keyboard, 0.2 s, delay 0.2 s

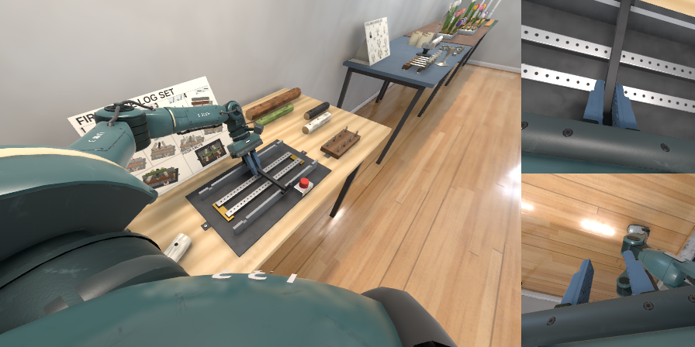R 377 395 -31, 1 100 0, -27 0 -96, 42. L -14 481 483, 40 82 -41, -71 -1 -71, 12. Base. Head 33 46. Camera 527, 0 72 70, 100 0 0

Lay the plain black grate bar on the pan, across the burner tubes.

L> z14
